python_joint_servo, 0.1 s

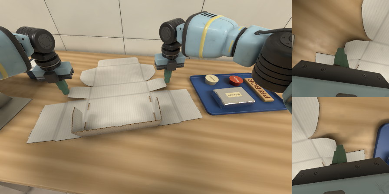R joints 132 18 -107 52 104 -84 33, 680 -192 834, 0 -2 -100, -1 -100 2, 0. L joints 131 24 -104 53 102 -85 28, 681 240 833, 0 0 -100, -1 -100 0, 0. Torso joints 299. Base. Head -10 45. Camera 227 -14 1202, 70 -12 -71, -17 -98 0
right.servo_j([2.301, 0.310, -1.865, 0.907, 1.814, -1.465, 0.574])
right.gripper.move(0.000)
left.servo_j([2.282, 0.411, -1.817, 0.928, 1.773, -1.478, 0.487])
left.gripper.move(0.000)
torso.move(0.299)
base.move(0.000, 0.000, 0.000)
head.move(-0.176, 0.785)

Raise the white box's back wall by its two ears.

right.servo_j([2.332, 0.285, -1.861, 0.890, 1.837, -1.492, 0.577])
left.servo_j([2.308, 0.391, -1.799, 0.920, 1.782, -1.512, 0.498])
